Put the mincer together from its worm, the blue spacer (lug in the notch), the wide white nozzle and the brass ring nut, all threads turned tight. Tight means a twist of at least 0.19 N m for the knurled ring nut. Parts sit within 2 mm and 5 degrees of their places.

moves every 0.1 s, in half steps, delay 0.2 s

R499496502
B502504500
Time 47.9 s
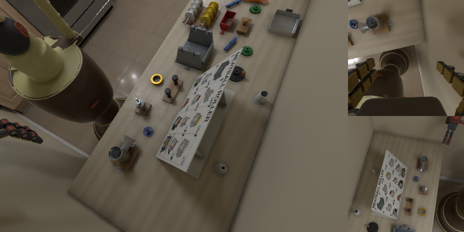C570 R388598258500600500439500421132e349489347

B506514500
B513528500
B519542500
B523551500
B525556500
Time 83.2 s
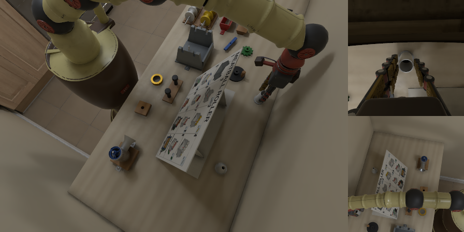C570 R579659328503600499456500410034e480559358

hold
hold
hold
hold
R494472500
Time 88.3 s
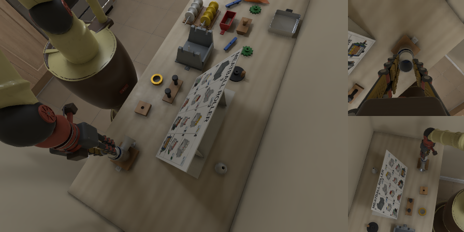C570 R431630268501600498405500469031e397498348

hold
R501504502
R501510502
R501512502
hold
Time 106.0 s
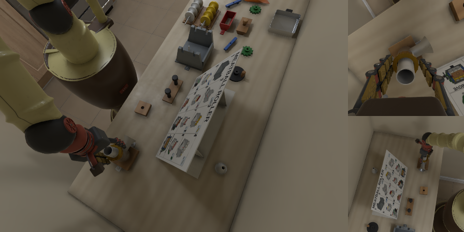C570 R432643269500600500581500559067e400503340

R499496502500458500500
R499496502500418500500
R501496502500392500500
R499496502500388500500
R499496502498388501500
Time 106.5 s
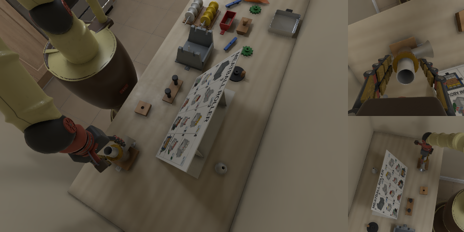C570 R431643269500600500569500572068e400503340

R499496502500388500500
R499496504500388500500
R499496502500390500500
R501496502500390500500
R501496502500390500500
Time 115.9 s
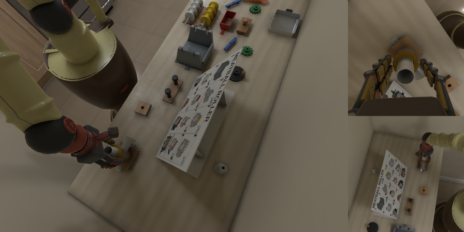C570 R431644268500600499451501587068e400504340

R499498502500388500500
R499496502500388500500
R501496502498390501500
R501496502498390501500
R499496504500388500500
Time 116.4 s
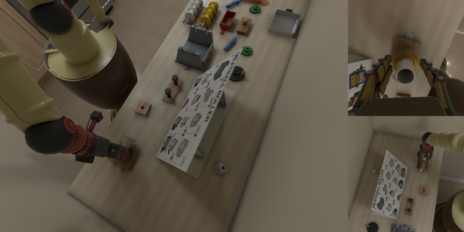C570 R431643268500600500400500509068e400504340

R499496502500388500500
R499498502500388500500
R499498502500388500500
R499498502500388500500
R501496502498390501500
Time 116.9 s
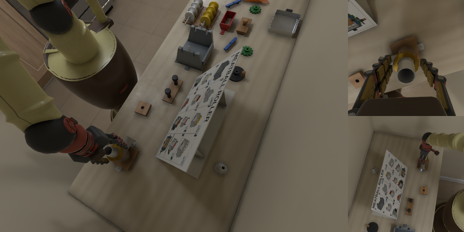C570 R431643268500600499430500429068e400504341

R501496502498390501500
R499496504500388500500
R499496502500388500500
R499496502500388500500
R501496502498390501500
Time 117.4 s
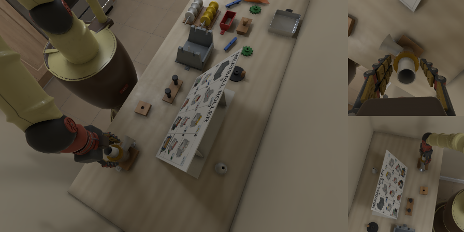C570 R431643269500600499529499404068e400504341

R501498504500390500500
R499498504500388500500
R499496502500388500500
R499496502500396500500
R499496502500432500500
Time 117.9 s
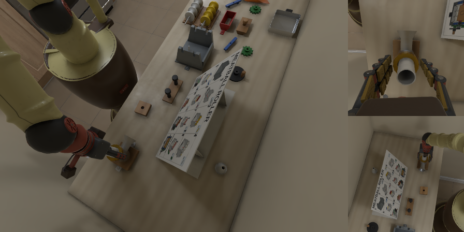C570 R431644269500600499596500471068e400504341

hold
hold
hold
R501496502500500500460
R501496502500500500460
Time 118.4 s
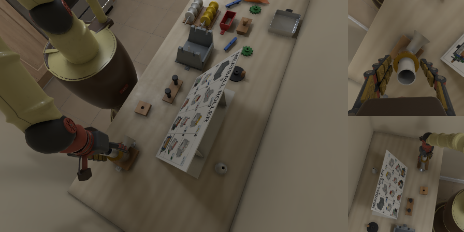C570 R431643269500600499598500520068e400504341

R501496502500500500460
hold
R499496502500500500460
R499498502498500501460
R499498504498500499490
R499498504499500498490
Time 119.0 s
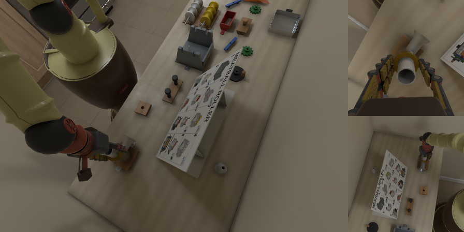C570 R431643268500600500598500520059e400504340

R499498504500500500490
hold
R499498504500524500500
R499498502500564500500
R499498502500598500500
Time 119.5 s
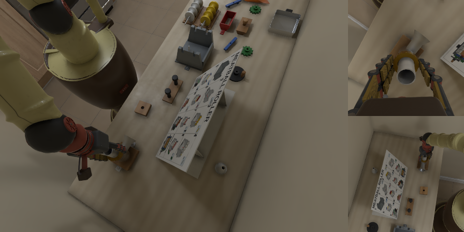C570 R431643268500600499598500520058e400504341

R499498502500610500500
R499498502500612500500
R499498502499612498500
R499498502499612498500
R499498502499610498500
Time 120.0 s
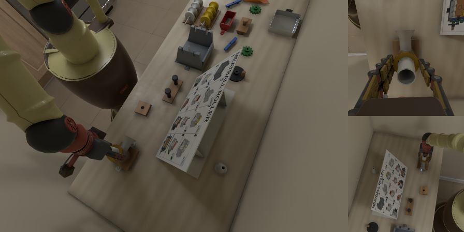C570 R431643268500600499584500446058e400504341

R499498504499610498500
R499498504499612498500
R499498504499612498500
R499498504499612498500
R499498504500612500500
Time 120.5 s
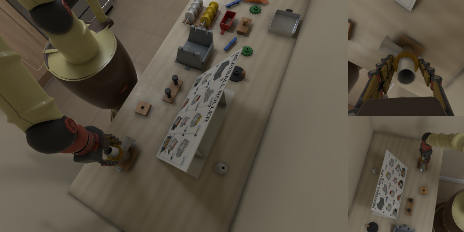C570 R431644268500600499512499401058e400504341

R499498504500612500500
R499498504500612500500
R499498504500612500500
R499498504500612500500
R499498504500612500500
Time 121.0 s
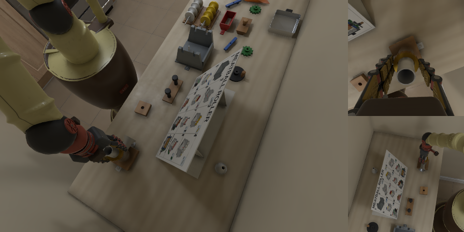C570 R431644268500600500418500442058e400504340

R499498504500612500500
R499498504500612500500
R499498504500610500500
R499498504500610500500
R499498504500612500500
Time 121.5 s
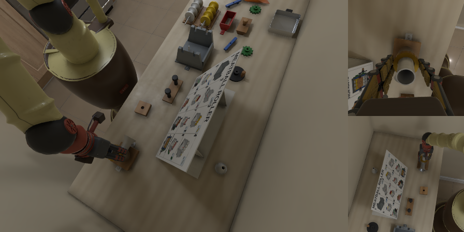C570 R431644268500600500407500536058e400504340

R499498504500612500500
R499498504500612500500
R499498504500612500500
R499498504500612500500
R499498504500612500500
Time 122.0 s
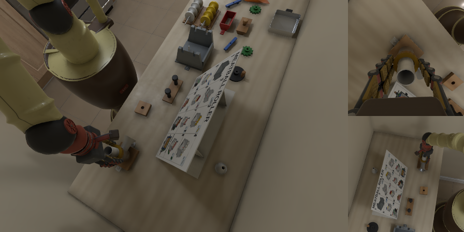C570 R431644268500600500468500595058e400504340

R499498504500612500500
R499498504500612500500
R499498504500588500500
R499498504500546500500
hold
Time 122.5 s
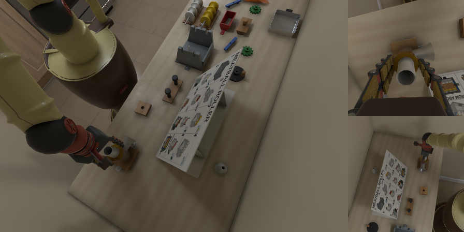C570 R431644268500600499561500580058e400504340

hold
hold
R499498504500500500510
hold
hold
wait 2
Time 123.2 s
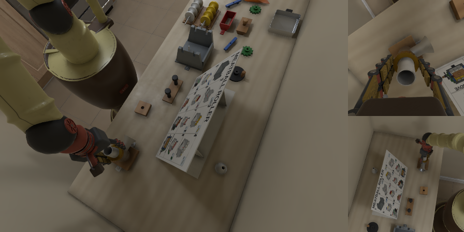C570 R431644268500600499582500557058e400504340

R501496502
hold
hold
R501496502500476500500
R499496502500438500500
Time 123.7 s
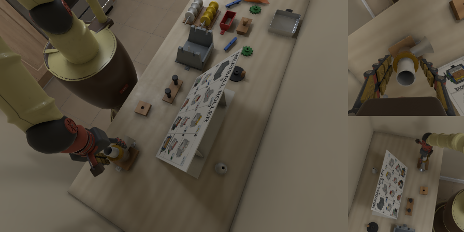C570 R431644269500600500582500558068e400504340

R499496502500406500500
R499496502500396500500
R501496502500394500500
R501498502500394500500
R499498502500394500500
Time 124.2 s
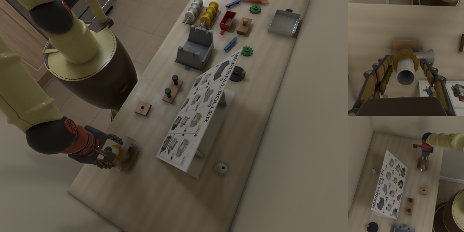C570 R431644268500600500531500595068e400504340

R499496502500394500500
R499496502500394500500
R499496504500394500500
R499498504500394500500
R499496502500394500500
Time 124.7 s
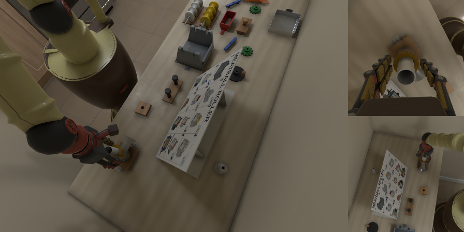C570 R431644268500600500450500587068e400504340

R499496502500416500500
R499496502500456500500
hold
hold
R501496502500500500460
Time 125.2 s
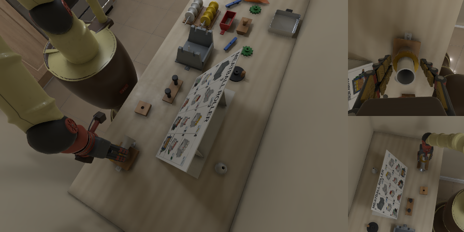C570 R431644269500600500404500528068e400504340

R501496502500500500460
R501498502500500500460
R499498502
R499498502499500498460
R499496502499500498460
R499496502498500501490
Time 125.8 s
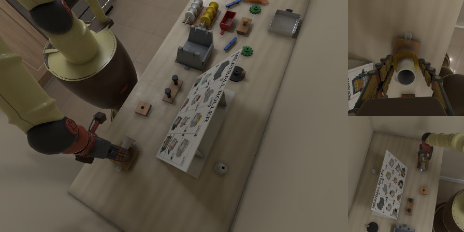C570 R431644268500600500404500528059e400504340

R501496502498500501490
R501496502500508500490
R501496502500544500500
R499496502500584500500
R499496502500606500500
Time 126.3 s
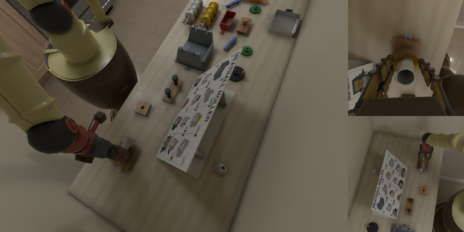C570 R431644268500600499405500530058e400504340

R499496502500608500500
R499496502500598500500
R499496502500584500500
R499496502500570500500
R499496502500562500500
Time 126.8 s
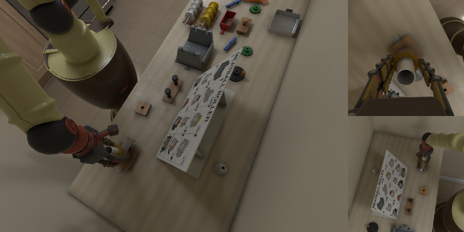C570 R431644268500600500450500587058e400504340

R499496502500558500500
R499496502500558500500
R501496502499558498500
R499496502500560500500
R497498503500560500500
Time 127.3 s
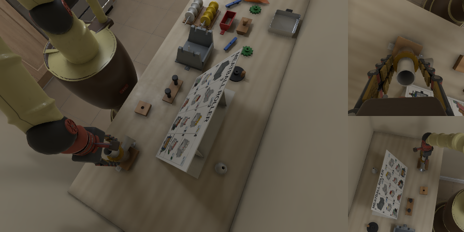C570 R431644268500600500509500600059e400504340

R497498505500556500500
R501498502498538501500
hold
hold
hold
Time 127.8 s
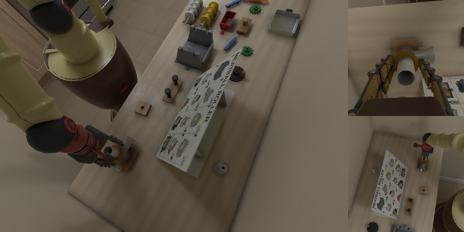C570 R432644268501600499550500587058e400504340

R497496505500502500526
hold
hold
hold
hold
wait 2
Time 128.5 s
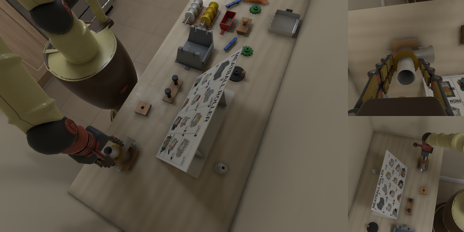C570 R431644268500600500552500586060e400504340

hold
R501498502
hold
R499484502
R499462502
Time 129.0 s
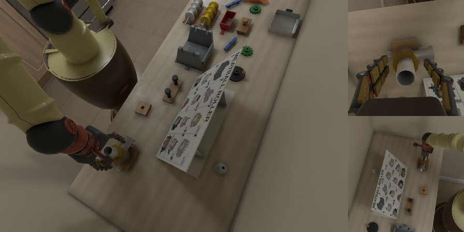C570 R431644268500600500552500585084e400504340

R499434502
R499416504
R501404502
R501402502
R500404500
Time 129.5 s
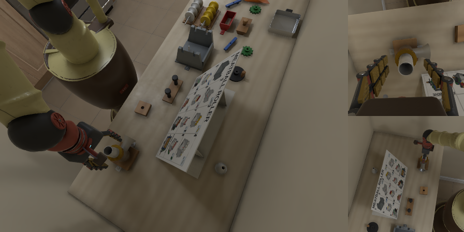C570 R431634269501600499552500585084e398500346

R499410502
R499424502
R501440502
R501462502
hold
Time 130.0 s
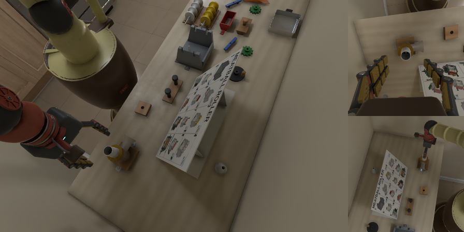C570 R431611269501600499552500585084e393494355

R499494502
hold
hold
hold
hold
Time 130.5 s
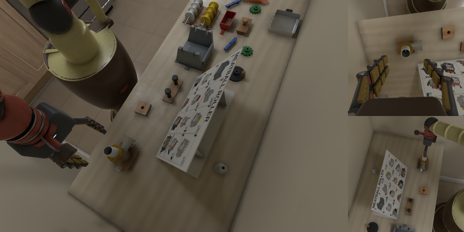C570 R431607269500600500552500585084e393493356

hold
hold
hold
hold
hold
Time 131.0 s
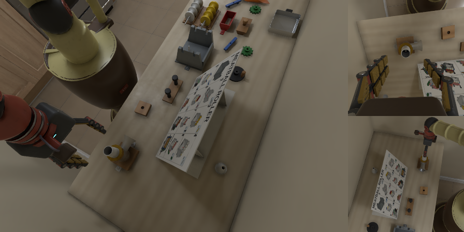C570 R431607269500600500552500585084e393493356

hold
R499496504
done
